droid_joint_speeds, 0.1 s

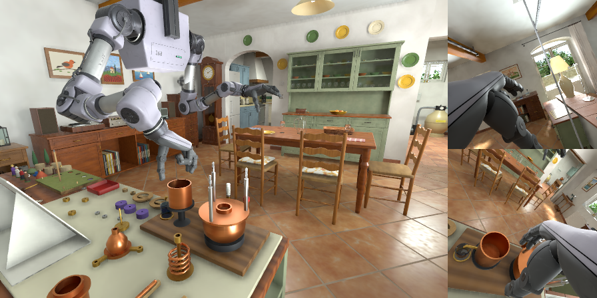R joints -2 32 106 66 -85 -63, 393 -324 243, 0 -1 -100, 27 96 -1, 77, tips 15 1 125, 25 93 126, 5 93 125, -11 40 66, -27 38 59. L joints -20 6 135 11 -35 12, 457 249 426, 66 -26 -71, -75 -13 -65, 96, tips 15 12 123, 26 -105 124, 5 -106 125, -16 -106 122, -40 -102 103. Torso joints 706. Base. Camera 836 -771 467, -51 83 -25, 85 52 -1

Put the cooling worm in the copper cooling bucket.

[0.04, 0.11, -0.12, 0.08, 0.19, 0.09, 0.28, 0.000, 0.011, 0.000, -0.001, -0.014, 0.000, 0.000, -0.014, 0.000, 0.000, 0.000, 0.000, 0.000, 0.000, 0.000, 0.00, 0.00, 0.00, 0.00, 0.00, 0.00, 0.00, 0.000, 0.000, 0.000, 0.000, 0.000, 0.000, 0.000, 0.000, 0.000, 0.000, 0.000, 0.000, 0.000, 0.000, 0.000, 0.000, 0.000, 0.000, 0.00]
